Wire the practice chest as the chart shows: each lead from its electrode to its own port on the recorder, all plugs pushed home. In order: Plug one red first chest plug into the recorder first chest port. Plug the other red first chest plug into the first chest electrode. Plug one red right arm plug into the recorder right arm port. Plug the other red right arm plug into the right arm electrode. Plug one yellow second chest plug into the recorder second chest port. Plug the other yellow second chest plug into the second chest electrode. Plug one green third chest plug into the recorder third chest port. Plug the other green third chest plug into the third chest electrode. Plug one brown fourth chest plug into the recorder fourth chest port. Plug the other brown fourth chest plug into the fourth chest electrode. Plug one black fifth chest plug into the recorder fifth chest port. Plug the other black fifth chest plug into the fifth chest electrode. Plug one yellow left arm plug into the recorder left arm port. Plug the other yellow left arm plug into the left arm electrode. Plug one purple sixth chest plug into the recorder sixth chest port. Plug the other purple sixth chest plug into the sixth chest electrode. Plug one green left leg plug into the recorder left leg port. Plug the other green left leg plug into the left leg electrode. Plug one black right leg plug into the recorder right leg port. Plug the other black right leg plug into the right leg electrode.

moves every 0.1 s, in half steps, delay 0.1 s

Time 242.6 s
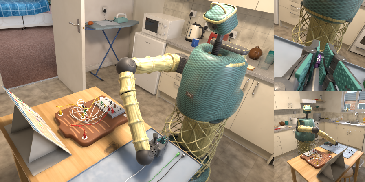C531 R565703452559527576579500439011e499614498

R502492499
R502478499
R500450500495500504500e496456516
R498428501492500509500e495436524
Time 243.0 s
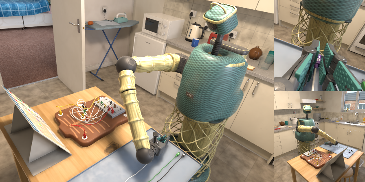C531 R565698452559529575579500439011e498609500

R498408499485502513500e496408537
R498396499480502516500e501390546
R496390499475504520500e505380555
R496390499475504520500e511382559
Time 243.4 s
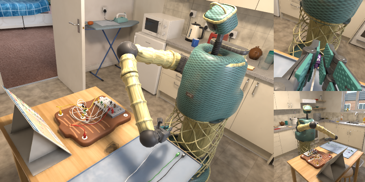C531 R565677452555547569578500437011e498587509

R498388499475504520500e516388562
R498390501475502522500e523392564
R498392501475504522500e528396567
R498392501475504522500e530402568
